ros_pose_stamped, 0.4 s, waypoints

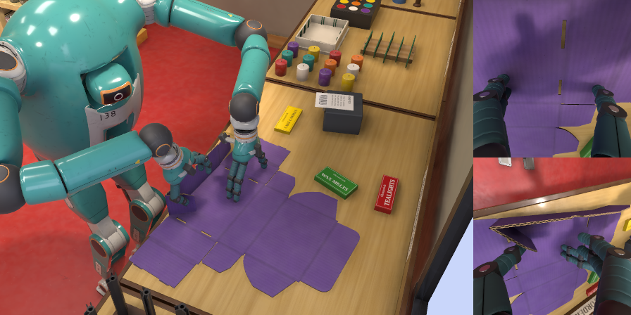R 449 -56 79, 3 42 -91, -7 91 41, 80, tips 0 -49 145, 12 48 147, -12 48 147. L 516 89 17, 8 0 -100, 1 100 0, 126, tips 0 74 146, 12 -74 147, -12 -74 147. Base. Camera 1012 -659 933, -43 59 -68, 82 58 -1
right_pose: {position: {x: 0.4486, y: -0.0555, z: 0.0793}, orientation: {x: -0.029, y: 0.976, z: 0.213, w: 0.021}}
right_gripper: {position: 0.0802}
right_thumb: {thumb_x: 0.0000, thumb_y: -0.0492, thumb_z: 0.1451}
right_index: {index_x: 0.0115, index_y: 0.0478, index_z: 0.1468}
right_middle: {middle_x: -0.0115, middle_y: 0.0484, middle_z: 0.1468}
left_pose: {position: {x: 0.5162, y: 0.0885, z: 0.0173}, orientation: {x: 0.005, y: 0.999, z: -0.001, w: 0.038}}
left_gripper: {position: 0.1261}
left_thumb: {thumb_x: 0.0000, thumb_y: 0.0739, thumb_z: 0.1459}
left_index: {index_x: 0.0115, index_y: -0.0740, index_z: 0.1467}
left_middle: {middle_x: -0.0115, middle_y: -0.0741, middle_z: 0.1465}
base: {forward: 0.0000, left: 0.0000, turn_left: 0.000}

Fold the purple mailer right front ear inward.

right_pose: {position: {x: 0.4161, y: -0.0317, z: 0.0761}, orientation: {x: -0.029, y: 0.976, z: 0.213, w: 0.021}}
right_gripper: {position: 0.0778}
right_thumb: {thumb_x: 0.0000, thumb_y: -0.0477, thumb_z: 0.1449}
right_index: {index_x: 0.0115, index_y: 0.0477, index_z: 0.1469}
right_middle: {middle_x: -0.0115, middle_y: 0.0485, middle_z: 0.1469}
left_pose: {position: {x: 0.5142, y: 0.0904, z: 0.0084}, orientation: {x: 0.010, y: 0.999, z: 0.014, w: 0.036}}
left_gripper: {position: 0.1154}
left_thumb: {thumb_x: 0.0000, thumb_y: 0.0726, thumb_z: 0.1464}
left_index: {index_x: 0.0115, index_y: -0.0637, index_z: 0.1503}
left_middle: {middle_x: -0.0115, middle_y: -0.0740, middle_z: 0.1466}
base: {forward: 0.0002, left: 0.0001, turn_left: 0.000}
